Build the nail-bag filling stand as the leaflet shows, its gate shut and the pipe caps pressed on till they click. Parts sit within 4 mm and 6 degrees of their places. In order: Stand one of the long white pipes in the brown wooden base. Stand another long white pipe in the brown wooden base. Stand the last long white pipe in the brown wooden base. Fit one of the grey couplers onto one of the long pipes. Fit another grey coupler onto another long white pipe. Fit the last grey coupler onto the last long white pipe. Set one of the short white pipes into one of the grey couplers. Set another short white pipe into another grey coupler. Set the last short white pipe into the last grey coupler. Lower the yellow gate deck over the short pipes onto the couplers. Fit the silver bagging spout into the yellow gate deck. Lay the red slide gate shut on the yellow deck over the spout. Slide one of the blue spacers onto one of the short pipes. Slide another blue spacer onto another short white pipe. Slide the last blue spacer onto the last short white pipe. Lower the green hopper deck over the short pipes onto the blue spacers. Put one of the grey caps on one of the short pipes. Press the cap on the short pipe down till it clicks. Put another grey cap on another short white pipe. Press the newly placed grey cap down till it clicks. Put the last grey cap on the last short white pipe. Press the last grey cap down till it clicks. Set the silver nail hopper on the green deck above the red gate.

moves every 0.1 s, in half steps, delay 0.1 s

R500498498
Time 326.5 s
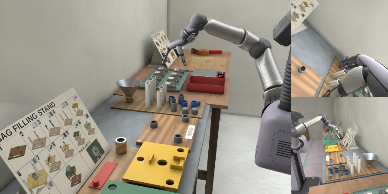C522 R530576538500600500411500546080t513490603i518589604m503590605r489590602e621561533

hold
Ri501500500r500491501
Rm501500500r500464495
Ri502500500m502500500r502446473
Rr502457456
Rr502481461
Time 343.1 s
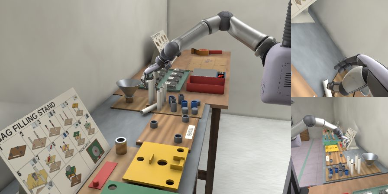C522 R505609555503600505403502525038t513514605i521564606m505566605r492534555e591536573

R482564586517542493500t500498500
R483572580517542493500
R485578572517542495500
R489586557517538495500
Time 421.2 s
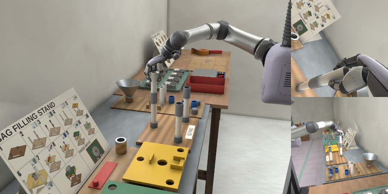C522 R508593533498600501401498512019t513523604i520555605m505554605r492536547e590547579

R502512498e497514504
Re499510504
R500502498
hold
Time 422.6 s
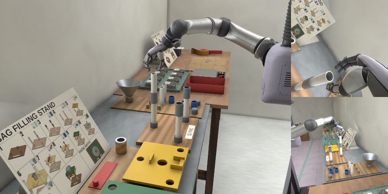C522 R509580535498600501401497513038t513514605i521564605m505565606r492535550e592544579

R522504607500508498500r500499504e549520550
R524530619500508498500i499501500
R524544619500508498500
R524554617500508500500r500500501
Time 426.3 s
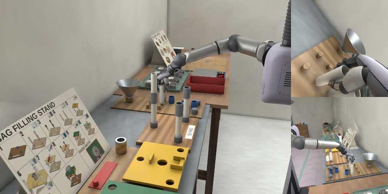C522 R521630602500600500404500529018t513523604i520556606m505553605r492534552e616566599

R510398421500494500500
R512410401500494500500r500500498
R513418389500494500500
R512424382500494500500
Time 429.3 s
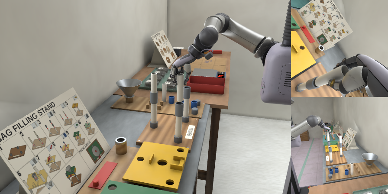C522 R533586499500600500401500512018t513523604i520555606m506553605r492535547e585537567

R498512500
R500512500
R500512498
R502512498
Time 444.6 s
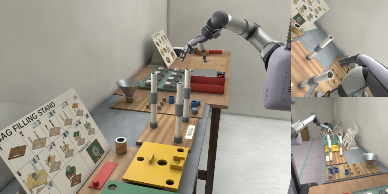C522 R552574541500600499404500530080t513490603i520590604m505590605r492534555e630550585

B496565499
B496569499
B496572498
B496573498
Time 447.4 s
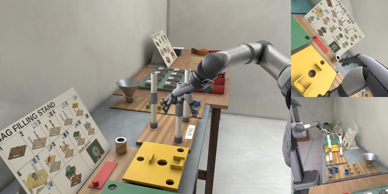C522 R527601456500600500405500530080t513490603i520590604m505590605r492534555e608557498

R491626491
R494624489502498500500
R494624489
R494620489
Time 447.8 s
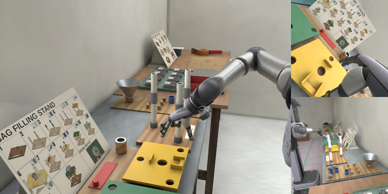C522 R526623454500600500405500530080t513490603i520590604m505590605r492534555e603563498

R493612491
R497592493
R499568496
R500538498
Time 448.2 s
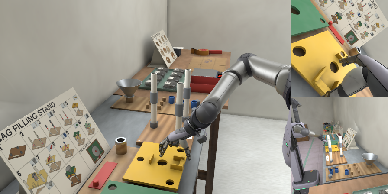C522 R525641453500600500404500529080t513490603i520590604m505590605r492534555e597568497

R500516498
hold
hold
R500508500t500509501i500496501m500495500
R500518500t500510501i500495501
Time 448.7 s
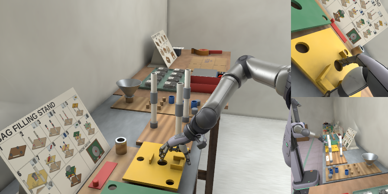C522 R525645453500600500404500529080t513490603i520589604m505590605r492534555e595570497

R502526500498500500500i500493501m500495500
R500526500t499507500i500494500m500495500
R500518500t499507500i500495500m500495500
Rt500507500i500495500m500495500
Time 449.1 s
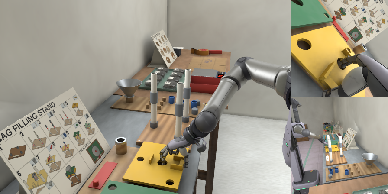C522 R525649453500600500404500529068t513501604i520581605m505583605r492534555e595572497

Rt500502500i500495500m500495500
R500500498i500495500m500495500
Ri500495500m500495500
Ri500501500m500495500
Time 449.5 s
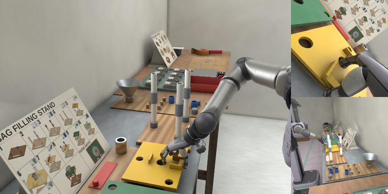C522 R525649454500600500404500529060t513503604i520576605m505576605r492534555e594572496

Ri500501500m500495500
Rt500509500i500496500m500498500
Rt501523498i499488500m500491499r500500498
R500496498t502536494i499483499m500485497
R500482498t503538492i499481499m500482497r500500497
R500464498t503538491i499480498m500481496e512494502
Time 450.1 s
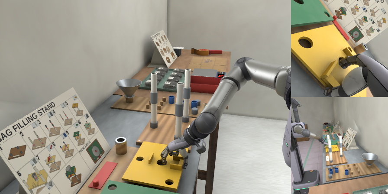C522 R525649453500600499404500529056t513506604i520574605m505574605r492534554e594572496

R498438498r500500498
R500416498r500500498
R500392500502500502500r500500498
R500376500
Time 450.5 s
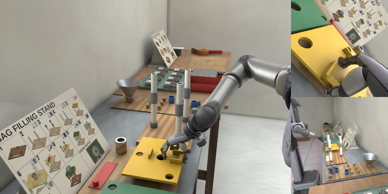C522 R525642453501600499404501529055t513506605i520574605m505574605r492534551e597570497

R502366502i498479498m499480496r500500498
R502364502
R503364505
R503364507r500501499
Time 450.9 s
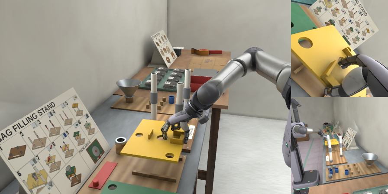C522 R525620454500600500404500529055t513506605i520574605m505574605r492534549e602562498

R504364511e523470497
R504364515
R505366519m500481496r500501499
R506366525
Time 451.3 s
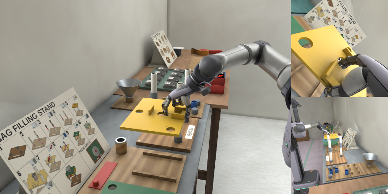C522 R525598456500600500404500529055t513506605i520574606m505574605r492535548e606556498

R509368532
R510370540
R512378551
R516386565
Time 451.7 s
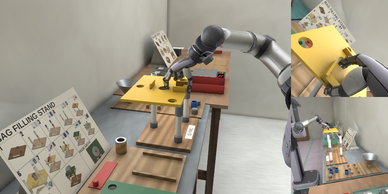C522 R527576461500600500404500529055t513506605i520574606m505574605r492536547e609551497

R522404582
R525422599
R527450614
R528474622502500500500
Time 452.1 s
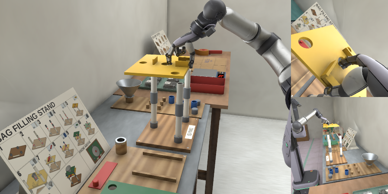C522 R530559475500600499404500529055t513506605i520574606m505574605r492536547e613549497

R529496626
R529514626
R529530622
R528544618
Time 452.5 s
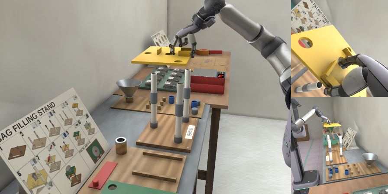C522 R534557496500600500404500529055t513506605i520574606m505574605r492536547e619554497

R525558611
R523568601
R518576580
R514578555
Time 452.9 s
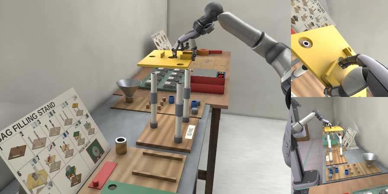C522 R539566515500600500404500529055t513506605i520574606m505574605r492536547e624560498

R508568528
R504552511
R502530500
hold
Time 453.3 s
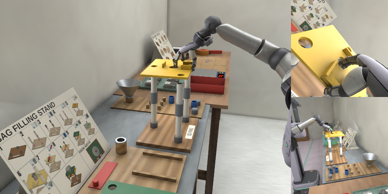C522 R540579523500600500404500529055t513506605i520574606m505574605r492536547e628564497

hold
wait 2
R498498498
R496504497499500504500
R496508497
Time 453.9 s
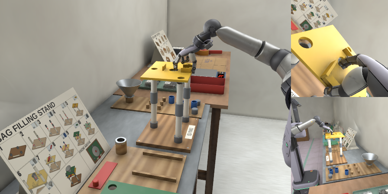C522 R541581523500600500404500529055t513506605i520574606m505574605r492536547e629565497

R498510498
R498510498
R500510498
R500510498
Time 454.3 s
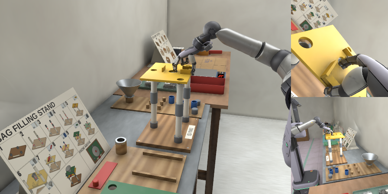C522 R540583523499600500404499529055t513506605i520574606m505574605r492536547e629566497

R500510498
R500512498
R500512498
R500512498
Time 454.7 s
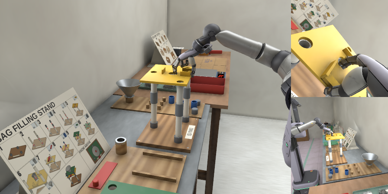C522 R540585523499600499404499529055t513506605i520574606m505574605r492536547e630566497

R499510496
R499510496500500502500
R499510496
R501510496
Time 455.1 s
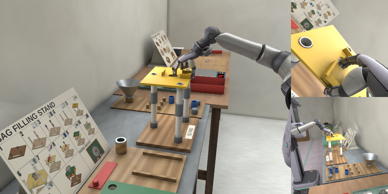C522 R540588523499600499404499529055t513506605i520574606m505574605r492536547e631567497

R500510498
R500510498
R500512498
R500512498
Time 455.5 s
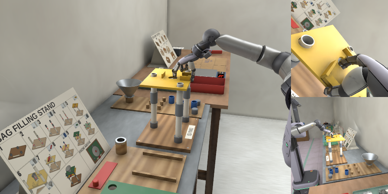C522 R540590523499600499404499529055t513506605i520574606m505574605r492536547e631568497

R500510498
R498510498
R499510496
R501510496
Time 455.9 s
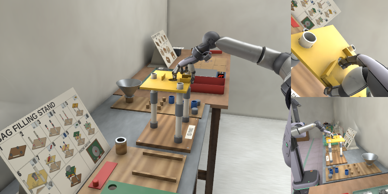C522 R540592523499600499404499529055t513506605i520574606m505574605r492536547e632568497

R500510498
R500510498
R500512498
R500512498
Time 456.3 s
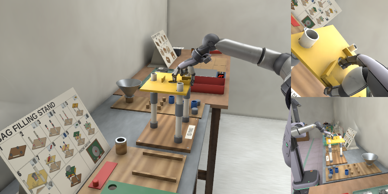C522 R540595523499600499404499529055t513506605i520574606m505574605r492536547e632569496

R500512498
R500510498
R500510498
R498510498
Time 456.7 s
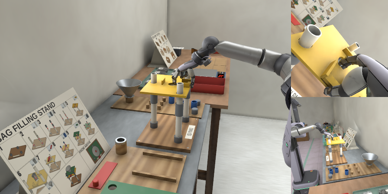C522 R540597523499600499404499529055t513506605i520574606m505574605r492536547e633569496

R500510498
R500510498
R501512496
R501512496
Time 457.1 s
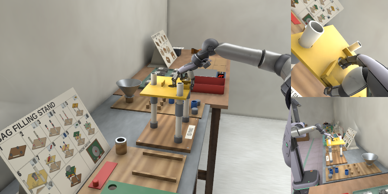C522 R540600523499600499404499529055t513506605i520574606m505574605r492536547e633569496

R498512498
R500510498
R500510498
R500510498
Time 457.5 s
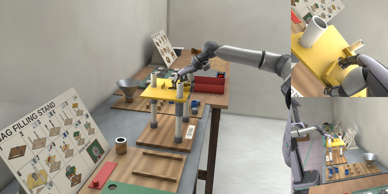C522 R540602523499600499404499529055t513506605i520574606m505574605r492536547e633570496

R498510498
R498510498
R500510498
R500510498
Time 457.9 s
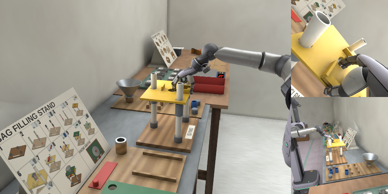C522 R540604523499600499404499529055t513506605i520574606m505574605r492536547e633570496

hold
hold
hold
hold
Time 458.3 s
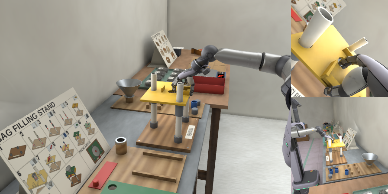C522 R540606523499600499404499529055t513506605i520574605m505574605r492536547e634570496

hold
Rt502525496i499487499m500487498
Rt500506500i500497500m500497500
R500496498t500499500i500501500m500501500
R500492498t500498500i500503500m500503500
R500476498t500498500i500504500m500504500
R499454496t500495500i500505500m500505500r500500501
R497424495t500492500i500506500m500506500r500499504
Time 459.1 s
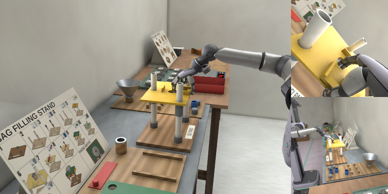C522 R540604523498600499404498529062t513503604i520578605m505578605r492536547e634570496

R491402493500502498500t500495500i500503500m500502500r500498505
R473392482i500499500r500498505
R448396468500504498500t500501500i500498500r500499504
R423420451500506500500i500499500r500500503
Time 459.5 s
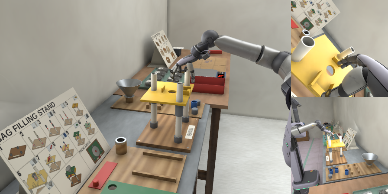C522 R538588522499600499405499530071t512497604i520581606m505581605r492534553e630567497

R402448438500506500500t500501500
R391476432500506500500
R388498430502506500500
R387512432502506500500
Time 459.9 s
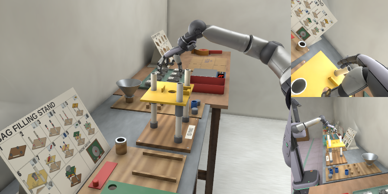C522 R522580512499600499406499533070t513498605i520580606m505581605r492534555e618558498

R389524430502506500500
R391532432500506500500e402474481
R393540433500506500500e400484476
R395550435500506500500e399496472
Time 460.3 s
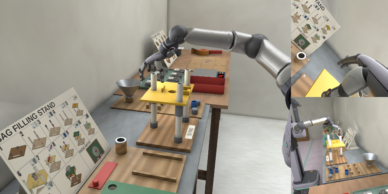C522 R503584501500600500407500537070t513498605i520580606m505581605r492534555e602551496

R398560438500506500500e402500466
R406572441500506500500e407508463
R415582446502506502500e413516462
R426594454502506502500e423528464
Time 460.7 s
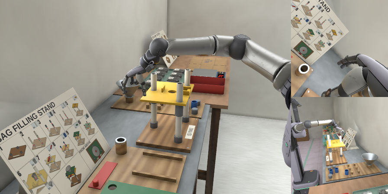C522 R486595491500600500408500540070t513498605i520580606m505581605r492534555e584550491

R439606460502506502500e430538467
R452616468500506500500e440542468
R465622476500506500500e448548472
R476622484e461556478
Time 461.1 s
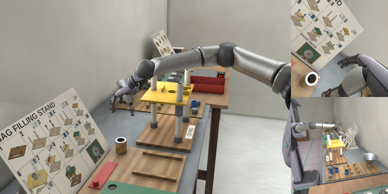C522 R476613485500600500410500544070t513498605i520580606m505581605r492534555e572555485

R485614490
R495594493502502502500
R499570496
R501540496
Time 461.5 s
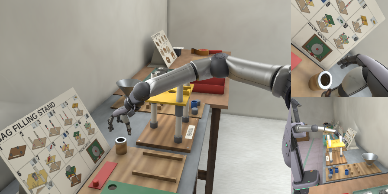C522 R473632484500600500411500545070t513498605i520580606m505581605r492534555e566564481

R501518496500500500500
hold
hold
R502498498
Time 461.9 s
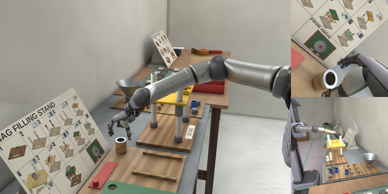C522 R473636483500600500411500545070t513498605i520580606m505581605r492534555e565566480

hold
R502502498t500505500i500496500m500495500
R504512499
R504520499i500496500m500495500
R505524497t500504500i500496500m500495500
R503520496t500504500i500496500m500495500
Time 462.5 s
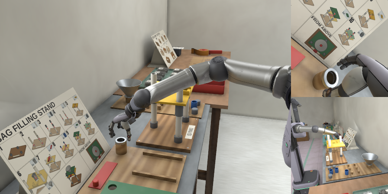C522 R473637484500600500411500545061t513502605i520576606m505576605r492534555e565567480

Rt500504500i500496500m500495500
Rt500504500i500496500m500495500
Rt500504500i500496500m500495500
R500498498t500504500i500496500m500495500
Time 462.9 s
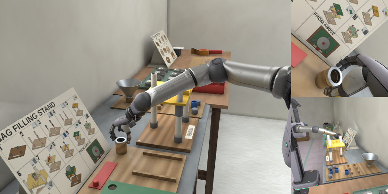C522 R474640483500600500411500545051t513507605i520571606m505570606r492534555e565568480

Rt500504500i500495500m500495500
Rt500504500i500495500m500495500
Rt500504500i500495500m500499500
Rt500499500i500494500
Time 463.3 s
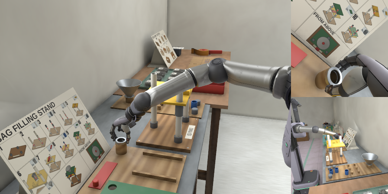C522 R473640484500600500411500545042t513511605i520566606m505565606r492534555e564568480

Rt500504500i500498500m500497499
Rt501512499i499495499m500493498r500500498
Rt501519497i499492498m500490497
R502486498t501519496i499491498m500490497r500500497
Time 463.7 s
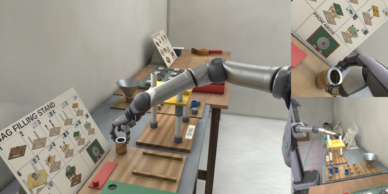C522 R473640483500600500411500545040t513512605i520564606m505564605r492534554e564568480

R502468498t501520496i499490498m500489497
R502440498t501519496r500500498
R500416498r500500498e516468513
R502398498500494500500r500500498
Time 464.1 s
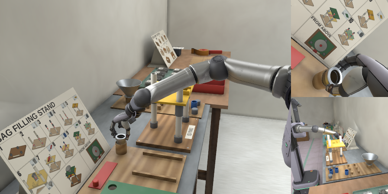C522 R473635484500600500411500545038t513513604i520563605m505564605r492534551e565566480

R506388501500484500500
R511382506500472500500r500500498
R519382511500462500500
R528384516500456500500
